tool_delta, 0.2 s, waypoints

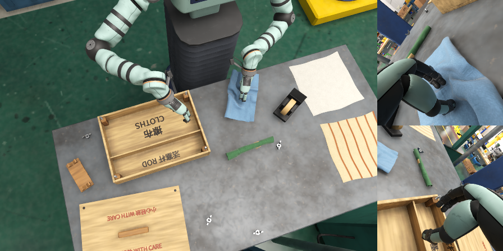R -23 1049 389, 0 100 0, 80 0 -60, 46, tips 12 10 104, 17 69 105, 3 69 105. L 260 1228 557, 0 100 -3, 5 3 100, 31, tips 13 -18 104, 17 -60 105, 4 -63 105. Base. Camera 2091, 1 95 31, 100 -1 0

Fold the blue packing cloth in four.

R500500500500500500499t500500500i500500500m500499500 L501505501500500498502t500502500i500500500m500499500 B500500500
